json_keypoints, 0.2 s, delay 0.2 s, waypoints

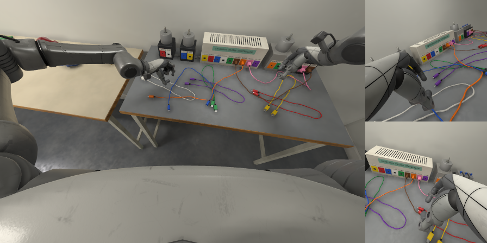R 540 -405 1034, 10 32 -94, 90 -43 -5, 13, tips 16 30 123, 18 72 124, 7 47 80, -11 43 71. L 627 61 923, 6 -45 -89, -80 52 -31, 13, tips 16 -30 122, 18 -72 123, 7 -47 80, -11 -43 71. Base. Head 0 62. Camera 120 -1 1391, 47 0 -88, 0 -100 0
{"right": {"points": [527.2, -443.9, 1147.3, 524.7, -398.1, 1035.2, 554.6, -412.4, 1033.6], "thumb": [16.2, 29.9, 122.7], "index": [18.0, 71.9, 123.8], "middle": [7.1, 46.8, 80.3], "ring": [-10.6, 43.3, 71.3]}, "left": {"points": [620.3, 114.3, 1030.6, 614.1, 69.5, 918.2, 640.8, 52.1, 928.6], "thumb": [16.3, -29.9, 122.4], "index": [17.7, -71.9, 123.1], "middle": [7.1, -47.2, 79.9], "ring": [-10.9, -43.5, 70.9]}, "base": [0.0, 0.0, 0.000], "head": [-0.001, 1.081]}

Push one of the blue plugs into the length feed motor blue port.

{"right": {"points": [526.5, -443.4, 1148.0, 524.2, -397.7, 1035.9, 553.8, -411.8, 1034.3], "thumb": [16.5, 29.8, 122.8], "index": [17.6, 71.2, 123.2], "middle": [7.1, 46.8, 80.4], "ring": [-10.6, 43.3, 71.4]}, "left": {"points": [615.9, 68.5, 1022.9, 612.2, 15.8, 913.8, 633.8, -5.6, 928.7], "thumb": [16.5, -29.6, 121.8], "index": [17.5, -72.7, 123.0], "middle": [7.1, -47.3, 80.1], "ring": [-10.9, -43.4, 71.0]}, "base": [0.0, -0.1, 0.000], "head": [-0.013, 1.075]}
